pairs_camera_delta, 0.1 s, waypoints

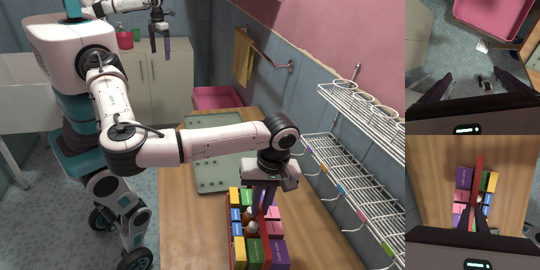R 152 197 645, -1 79 61, -100 -2 1, 15. L -229 -441 1319, -2 79 61, 65 48 -60, 128. Base. Camera 687, 2 -79 -61

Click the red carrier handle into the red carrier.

R: position x=-1 y=-1 z=+0 rotation rx=+0.1 ry=+0.1 rz=-0.1 grip=+35 | L: position x=+1 y=+1 z=+0 | base forward=+0 left=+0 turn_left=+0.0
